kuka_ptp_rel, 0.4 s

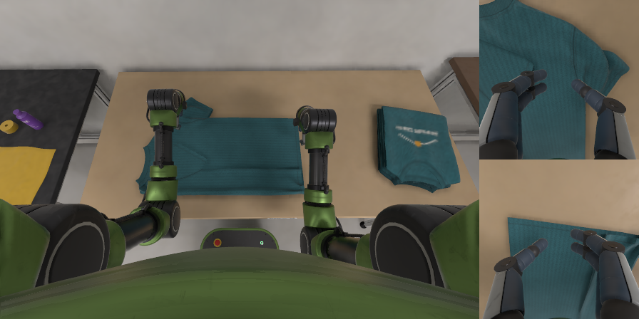R joints 1 -1 115 1 -70 164, 525 -250 110, 7 -16 -98, -98 -19 -4, 35, tips 0 -26 146, 12 26 147, -12 25 146. L joints 1 9 103 1 -68 164, 596 252 108, 7 16 -98, 98 -20 4, 37, tips 0 28 145, 12 -27 147, -12 -26 147. Torso joints 657. Base. Head 0 66. Camera 93 0 840, 40 0 -91, 0 -100 0

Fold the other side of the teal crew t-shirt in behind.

R: PTP_REL {A1 0.16, A2 8.56, A3 -12.18, A4 2.96, A5 1.43, A6 2.36}
R: GRIP(34.6)
L: PTP_REL {A1 0.15, A2 12.00, A3 -19.33, A4 3.56, A5 5.44, A6 1.56}
L: GRIP(37.6)
